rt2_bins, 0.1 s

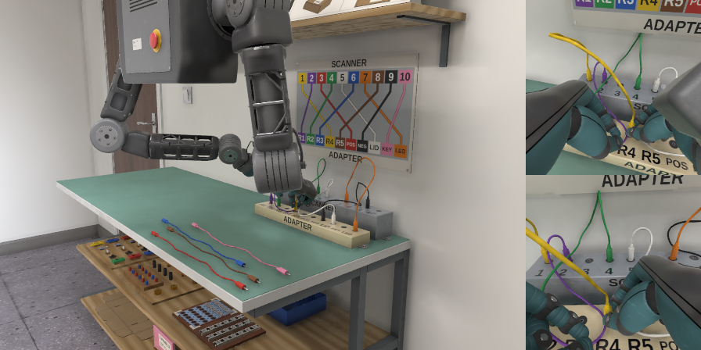R 432 59 62, 16 55 -82, 97 -26 1, 0, tips 15 37 124, 16 58 126, 7 45 63, -10 43 56. L 380 87 100, 28 -49 -82, -86 -51 1, 0, tips 15 -41 123, 17 -53 124, 6 -43 72, -10 -40 63. Base. Camera -510 -971 444, 60 77 -20, 79 -61 0

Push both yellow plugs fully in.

0 128 128 128 128 128 128 255 128 128 128 128 128 128 128 128 128 128 128 128 129 127 125 128 128 128 255 128 131 129 128 126 128 128 128 129 128 129 130 128 128 128
